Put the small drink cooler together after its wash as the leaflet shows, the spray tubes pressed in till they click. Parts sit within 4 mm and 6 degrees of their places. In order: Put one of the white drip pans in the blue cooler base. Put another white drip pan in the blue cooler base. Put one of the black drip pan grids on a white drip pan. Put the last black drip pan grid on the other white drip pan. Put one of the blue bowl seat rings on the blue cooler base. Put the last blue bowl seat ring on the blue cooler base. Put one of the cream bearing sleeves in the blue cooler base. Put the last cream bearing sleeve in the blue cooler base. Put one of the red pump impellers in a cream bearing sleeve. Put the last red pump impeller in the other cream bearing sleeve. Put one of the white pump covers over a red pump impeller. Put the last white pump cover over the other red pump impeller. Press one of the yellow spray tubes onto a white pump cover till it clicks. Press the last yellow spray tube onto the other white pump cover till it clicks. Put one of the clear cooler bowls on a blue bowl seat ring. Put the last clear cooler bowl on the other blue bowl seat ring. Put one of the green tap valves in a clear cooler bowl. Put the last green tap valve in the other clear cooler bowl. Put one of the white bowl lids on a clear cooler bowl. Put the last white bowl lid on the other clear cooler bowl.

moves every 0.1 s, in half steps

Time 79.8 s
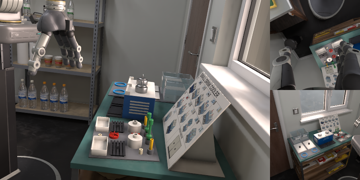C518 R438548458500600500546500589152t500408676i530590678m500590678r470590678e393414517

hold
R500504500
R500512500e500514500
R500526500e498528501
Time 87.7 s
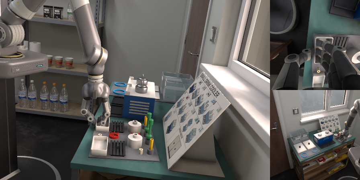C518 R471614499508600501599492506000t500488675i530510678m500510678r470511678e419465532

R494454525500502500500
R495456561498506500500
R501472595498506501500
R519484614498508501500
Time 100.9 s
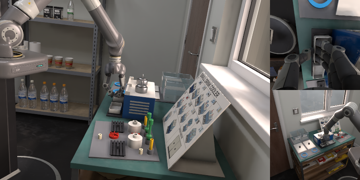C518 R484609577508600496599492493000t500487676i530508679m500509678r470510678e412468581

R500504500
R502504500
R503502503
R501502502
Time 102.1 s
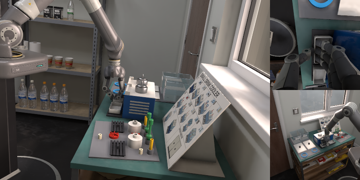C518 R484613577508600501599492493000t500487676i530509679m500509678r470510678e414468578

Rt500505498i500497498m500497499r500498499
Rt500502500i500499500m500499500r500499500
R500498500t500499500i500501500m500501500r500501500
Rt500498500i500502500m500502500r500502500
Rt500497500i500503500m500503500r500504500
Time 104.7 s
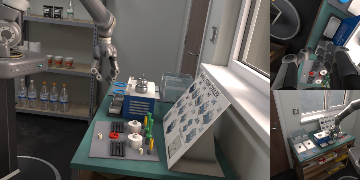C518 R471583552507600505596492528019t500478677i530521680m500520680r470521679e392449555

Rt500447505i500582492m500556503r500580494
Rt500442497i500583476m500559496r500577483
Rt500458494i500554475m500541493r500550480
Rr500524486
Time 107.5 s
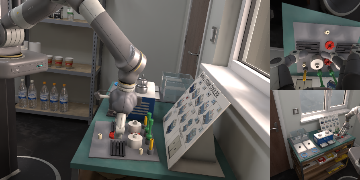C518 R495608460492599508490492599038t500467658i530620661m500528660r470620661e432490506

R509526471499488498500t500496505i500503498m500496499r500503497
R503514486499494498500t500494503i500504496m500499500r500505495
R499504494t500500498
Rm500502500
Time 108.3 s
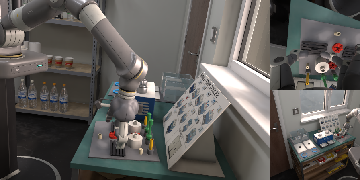C518 R497611456492599507484492598035t500469658i530624657m500527659r470622659e433494502

Rt500501500i500500501m500499500r500502498
Rt500501500i500501499m500502501r500502498
hold
R500502500i500502498
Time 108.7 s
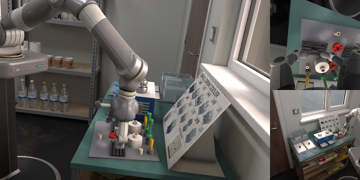C518 R497611456492599507484492598034t500470658i530622659m500527660r470624657e433494502

R501514502
R501524502
R502528500
R500526500
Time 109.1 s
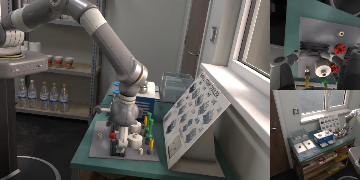C518 R497617456492599507484492598034t500470658i530623659m500527660r470624657e434497502

R500516500
R500504500
hold
Rt500504500i500502498m500496500
Rt500505500m500495500
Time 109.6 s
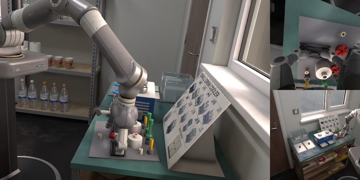C518 R497618456492599506484492598032t500471657i530623659m500526660r470624657e434498502

Rm500495500
Rt500503501m500495500
Rt500502501m500495500
Rt500503500m500501500
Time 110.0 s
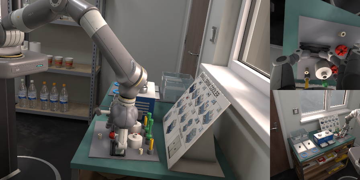C518 R497618456492599506484492598022t500476658i530622659m500521660r470624657e434498502

Rt500499500m500499500
Rt500500499i500501499m500496498r500498502
Rt500500499i500497502m500494497r500494505
Rt500502499i500495504m500494498r500493506
Ri500495504r500492506
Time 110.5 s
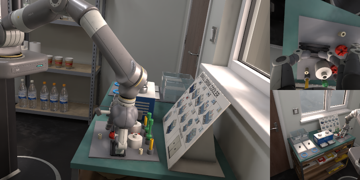C518 R497618456492599506484492598020t500475657i530616665m500519659r470620661e434498502

Ri500498502m500496499r500492506
Rr500492506
R500496500t500503499i500499500r500492505
R497476505500502500500i500499500r500492505
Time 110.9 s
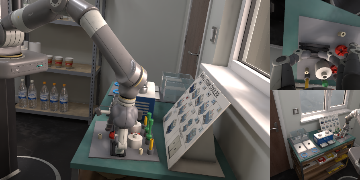C518 R497618456492599506484492598020t500475657i530613667m500519660r470611667e434497502

R492454515i500498501r500493504
R480452540500502498500i500494503
R469462567501502496500
R462476589501502496500i500494504e471428552
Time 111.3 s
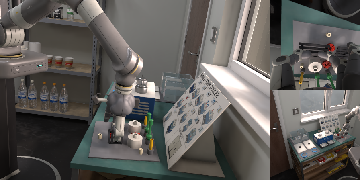C518 R493609465494600507485493599020t500476657i530607670m500519660r470604672e429485507

R460486603501504496500e472434557
R465492611503504497500e470440554
R470490612503504495500
R478492614503504495500
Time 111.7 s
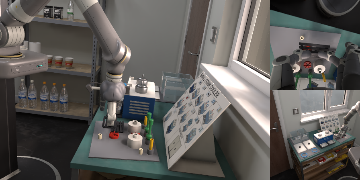C518 R485606489499600508488492599020t500476657i530604672m500519660r470603672e422471520

R486492616501504496500
R492492615501504496500
R498492617503504495500
R505492614503504495500
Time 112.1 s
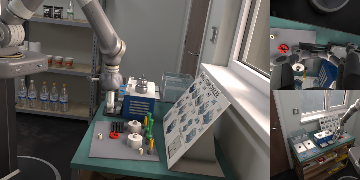C518 R483604515503600508490492599020t500476657i530604672m500519660r470603672e417463531

R514492612501504494500e491486553
R518494610501504494500e497492555
R520498602503504497500
R516510570
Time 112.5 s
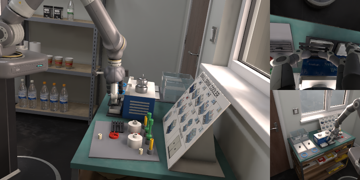C518 R487603539507599509494491599020t500476657i530604672m500519660r470603672e416461542

R511520538502500499500
R506518516
R502508507500500498500
hold
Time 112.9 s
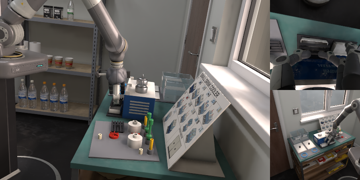C518 R488606544508599510494491599020t500476657i530604672m500519660r470603672e418463544

hold
hold
hold
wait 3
R498504501500502500500
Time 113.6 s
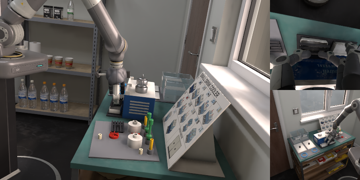C518 R488607545508599510494491599020t500476657i530604672m500519660r470603672e418463544

R497506503500506500500
R499508504
R500508502
R500508500
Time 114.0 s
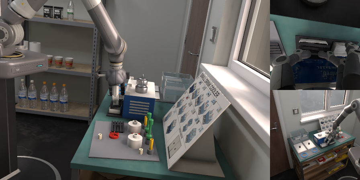C518 R488608545509599510496491600020t500476657i530604672m500519660r470603672e419464545

R500508498
R501504496
R499502494
R499502496
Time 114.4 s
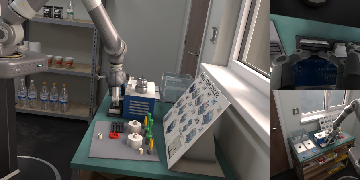C518 R488610544509599510496491600020t500476657i530604672m500519660r470603672e420465544

R498504500
R496502501
R494500501
hold
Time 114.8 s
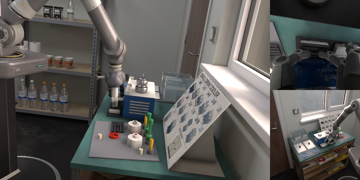C518 R487610544509599510496491600020t500476657i530604672m500519660r470603672e420464544

hold
R502504500
R502506500
R504506501498500500500
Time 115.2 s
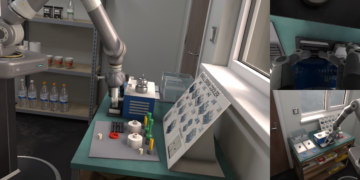C518 R488611545509599510496491600020t500476657i530604672m500519660r470603672e420465544

R504506501496500501500
R504504501496500501500
hold
hold
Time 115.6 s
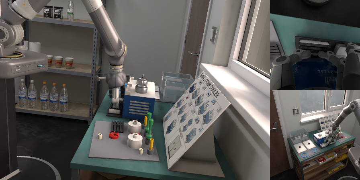C518 R488612545508599507496493600020t500476657i530604672m500519660r470603672e421466546

hold
hold
Rt500501500m500497499
Rt500501500m500499500
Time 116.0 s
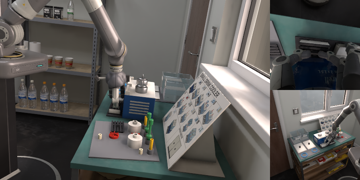C518 R488612545508599507496493600020t500476658i530604672m500519660r470603672e421466546

Rt500498500m500502500
Rt500497500m500503500
Rt500496500m500504500
Rt500496500m500504500
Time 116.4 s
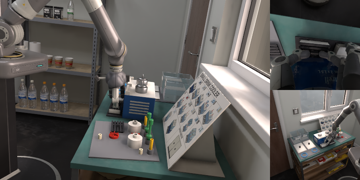C518 R488612545508599507496493600027t500473658i530604672m500523660r470603672e421466546

Rt500498500i500510493m500504500r500510494
Ri500514490r500514491
R498494500500502500500t500499500i500515489m500503500r500515490
R487472493500510500500i500511491r500512491
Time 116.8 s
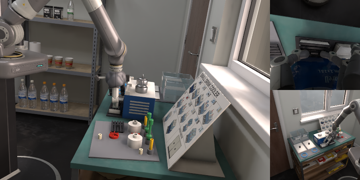C518 R488610544508599507498493600032t500471658i530618662m500527660r470618662e421465546

R473448485498522500500i500508494
R455440474498540500500r500504496
R442446467500554502500r500502498
R439452462500560502500r500502498
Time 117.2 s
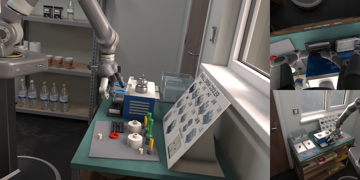C518 R477598538510599503531494595034t500470657i530625657m500527660r470624658e408456548

R444454461500564502500e438468518
R449464463500564502500e449476516
R455472464500564502500e460482511
R464478462499564504500i500500499e469488509
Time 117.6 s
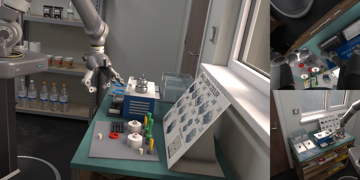C518 R466590530510599498573494568034t500470658i530624657m500527660r470624657e396450551

R470480464499562504500e477492509
R478486466500562502500i500502498e487496509
R483494467500564502500
R490510467501564502500
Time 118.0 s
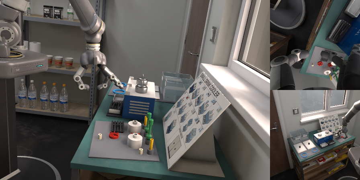C518 R462588523507600495595495531034t500470658i530622659m500527660r470625657e392449552

R496522468501562502500
R504528468500562502500
R510528469500562500500
R516530469500562500500
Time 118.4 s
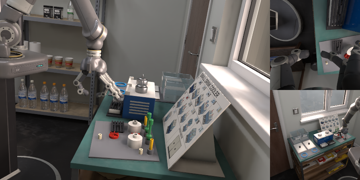C518 R462594516503600493598496483034t500470658i530623658m500527660r470625657e401453555

R522530468500564500500e559538527
R529528472500564500500
R536528472500562500500
R542528471500562498500
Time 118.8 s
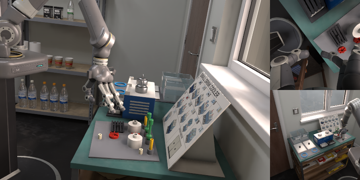C518 R470601508498600493574497433034t500470658i530623658m500527660r470625657e415463560

R548528473500562498500
R554528474500562500500
R560528474500562498500
R568528475500562498500
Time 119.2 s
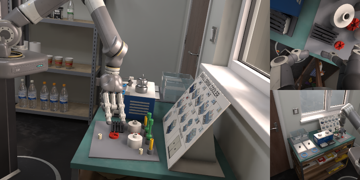C518 R482607503495600495533497406034t500470658i530623658m500527660r470625657e429476563

R567526477500558498500e555574501
R556522483500546498500e541560500
R538514489500532498500e525538498
R520506493500516498500
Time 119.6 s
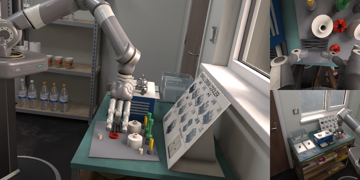C518 R493611499494600497502497400034t500470658i530623658m500527660r470625657e439490562

R509502498
R504500501499500498500
hold
R498500500
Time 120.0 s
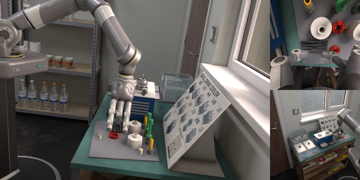C518 R494612499495600497501497400034t500470658i530623658m500527660r470625657e440491562

hold
hold
hold
R500512500
R500526502
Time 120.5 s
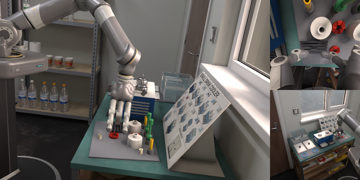C518 R494613499495600497501497400034t500470658i530623658m500527660r470625657e440491562

R500530500
R500526500
R500514500
hold
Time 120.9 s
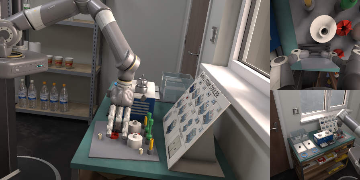C518 R494618499495600497501497400034t500470658i530623658m500527660r470625657e442494562

hold
Rt500505500i500501498m500495499
hold
Rm500495500
Rt500503500m500495500
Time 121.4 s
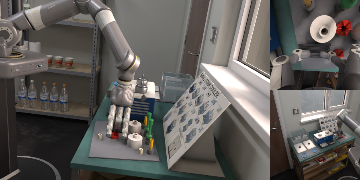C518 R494618499495600497501497400026t500474657i530620661m500524660r470625657e442494562

Rm500495500
Rt500503500m500495500
Rt500499500m500499500
Rt500501499i500503498m500497498r500495504
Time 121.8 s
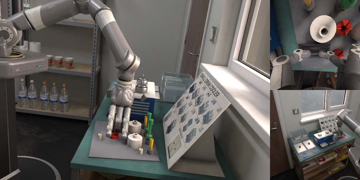C518 R494618499495600497501497400021t500475658i530619662m500520661r470624657e442494562

Ri500499501r500493506
Rt500503499i500496503m500495498r500492506
Ri500494505r500492506
Ri500495504r500492506
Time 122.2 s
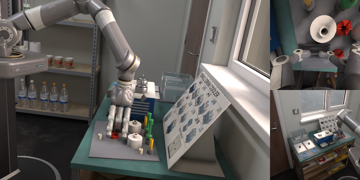C518 R494618499495600497501497400020t500476658i530616665m500519660r470615665e442494562

Ri500496503r500492505
R498486501r500492505
R495460503500496500500r500492505
R486438515500482500500
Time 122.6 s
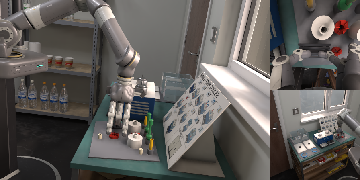C518 R493612500495600496504497400020t500476658i530612667m500519660r470605671e440491562

R474432531500464502500i500499501
R467434543499452504500
R465438549499444504500e440436524
R469438552499440504500i500500499
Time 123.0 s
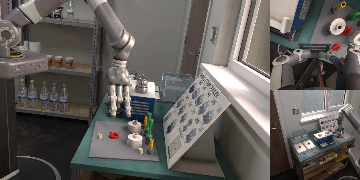C518 R486598510496600494542496409020t500476658i530611668m500519660r470603672e428476567

R474438555497440503500
R480438555497440503500i500500499
R487438554497440505500i500494504
R493442554497440505500i500492505
